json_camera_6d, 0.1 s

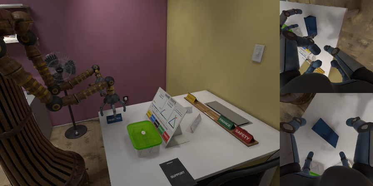R -226 164 1398, 5 91 42, 95 -17 25, 170, tips 0 -95 179, 94 0 179, 0 95 179, -93 0 179. L -321 18 1567, 40 91 -11, -81 41 43, 15, tips 0 0 179, 35 0 132, 0 -35 132, -34 0 132. Base. Camera 814, -5 -91 -42
{"right": {"position": [-0.226, 0.164, 1.398], "rotation": [-0.295, -0.385, 0.874, 0.954, -0.166, 0.248], "gripper": 0.170, "thumb": [0.000, -0.095, 0.179], "index": [0.094, 0.000, 0.179], "middle": [0.000, 0.095, 0.179], "ring": [-0.093, 0.000, 0.179]}, "left": {"position": [-0.321, 0.018, 1.567], "rotation": [-0.432, 0.081, -0.898, -0.808, 0.408, 0.425], "gripper": 0.015, "thumb": [0.000, 0.000, 0.179], "index": [0.035, 0.000, 0.132], "middle": [0.000, -0.035, 0.132], "ring": [-0.034, 0.000, 0.132]}, "base": [0.000, 0.000, 0.000]}

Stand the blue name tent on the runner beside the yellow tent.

{"right": {"position": [-0.226, 0.174, 1.403], "rotation": [-0.295, -0.392, 0.871, 0.954, -0.167, 0.248], "gripper": 0.155, "thumb": [0.000, -0.090, 0.179], "index": [0.083, 0.000, 0.179], "middle": [0.000, 0.083, 0.179], "ring": [-0.082, 0.000, 0.179]}, "left": {"position": [-0.321, 0.018, 1.567], "rotation": [-0.432, 0.082, -0.898, -0.808, 0.408, 0.426], "gripper": 0.015, "thumb": [0.000, 0.000, 0.179], "index": [0.034, 0.000, 0.133], "middle": [0.000, -0.035, 0.132], "ring": [-0.034, 0.000, 0.133]}, "base": [0.000, 0.000, 0.000]}
